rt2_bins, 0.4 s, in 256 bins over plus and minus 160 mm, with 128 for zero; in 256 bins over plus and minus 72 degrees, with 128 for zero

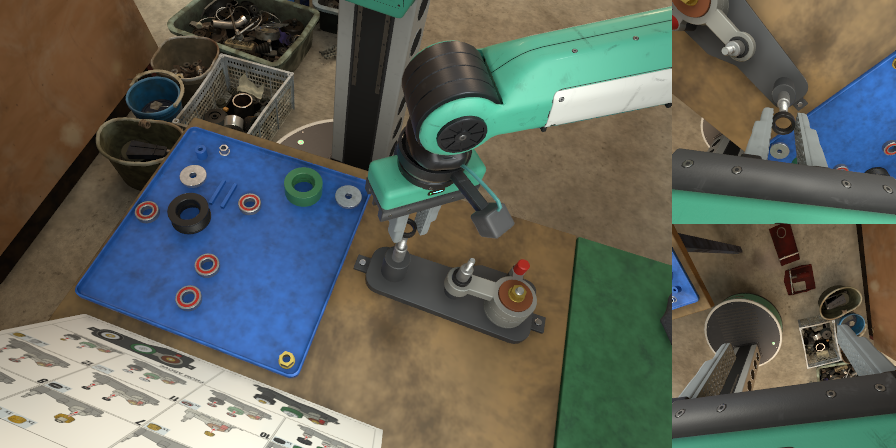R 398 -380 1161, 0 0 -100, 0 -100 0, 110. L 504 280 980, 0 0 -100, 71 -70 -1, 24. Camera 822 317 1472, -48 -20 -85, -44 89 4

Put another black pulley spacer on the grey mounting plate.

0 128 128 128 128 128 128 0 128 128 121 127 128 128 255
